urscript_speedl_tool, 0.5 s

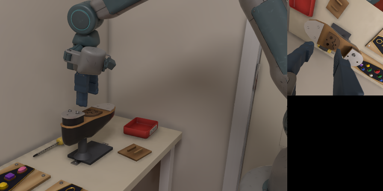R -169 257 777, -10 97 20, -26 17 -95, 59. Camera 438, 1 28 96, 100 -4 0

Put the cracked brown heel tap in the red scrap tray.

speedl(in_tool([-0.002, 0.002, 0.017, -0.37, -0.09, 0.48]), a=5)
rq_move(87)
